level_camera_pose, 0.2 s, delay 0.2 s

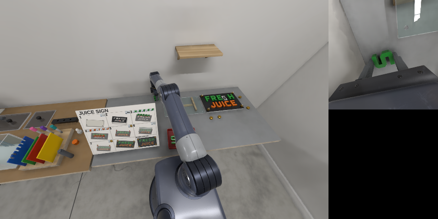R -72 728 708, 0 100 0, 23 0 -97, 55. Base. Head -8 52. Camera 749, 0 79 61, 100 0 0
R482682427500600500523500403055 B500500500 E500500

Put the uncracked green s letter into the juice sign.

R482673427500600500523500403049
